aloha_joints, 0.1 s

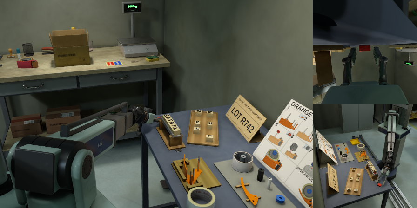R joints -35 72 120 99 -55 -23 -116, 770 417 22, 84 21 -50, -23 97 0, 48. Torso joints 708. Base. Camera -143 -576 773, 61 66 -44, 74 -68 0
[-0.611, 1.253, 0.120, 0.099, -0.967, -0.394, -2.018, 0.50, 0.708, 0.000, 0.000, 0.000]

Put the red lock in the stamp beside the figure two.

[-0.609, 1.251, 0.122, 0.101, -0.967, -0.392, -2.018, 0.08, 0.708, 0.000, 0.000, 0.000]
